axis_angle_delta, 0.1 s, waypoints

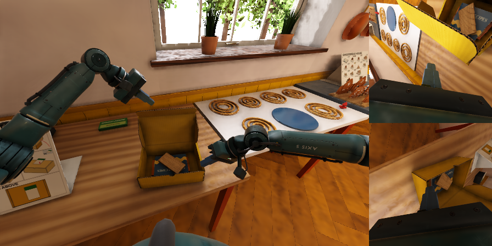R 416 -124 89, 20 63 -75, -17 78 60, 0. L 599 63 267, 23 -61 -76, -17 75 -64, 0. Base. Head -7 37. Camera 114 -11 517, 79 -10 -60, -12 -99 0

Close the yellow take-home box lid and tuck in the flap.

right position: 0.2 -0.1 -0.9; rotation: -0.89 0.41 -0.18 0.8
left position: -1.0 0.1 -5.0; rotation: 0.50 -0.22 -0.84 16.1; gripper: 0.0
base: 0.0 0.0 0.0
head: 0.7 0.0
